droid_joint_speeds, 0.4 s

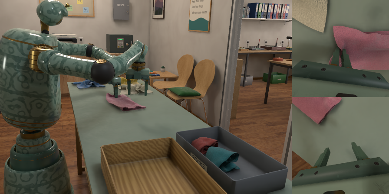R joints 94 50 -72 101 133 -127 26, 517 -263 133, 0 2 -100, 94 -35 -1, 70. L joints 97 32 -97 103 112 -93 99, 491 112 17, 1 -5 -100, 0 -100 5, 8. Torso joints 245. Base. Camera 147 -1454 469, 32 91 -28, 95 -32 2

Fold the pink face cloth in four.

[0.00, 0.00, 0.00, 0.01, 0.00, 0.00, 0.01, 0.37, 0.12, -0.05, -0.03, 0.03, 0.10, -0.10, 0.11, 0.94, 0.000, 0.000, 0.000, 0.000]
